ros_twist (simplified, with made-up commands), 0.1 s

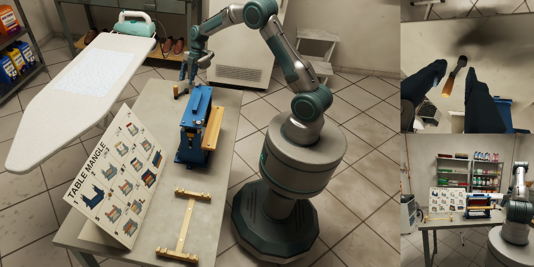R 589 -266 70, 12 33 -94, -94 35 0, 42. Base. Camera 320 943 919, 12 -70 -71, -98 -19 2

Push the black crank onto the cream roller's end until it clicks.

twist: {linear: {x: 0.019, y: 0.042, z: -0.106}, angular: {x: -0.03, y: 0.03, z: 0.00}}
gripper: {position: 0.042}
cmd_vel: {linear: {x: 0.000, y: 0.000}, angular: {z: 0.00}}
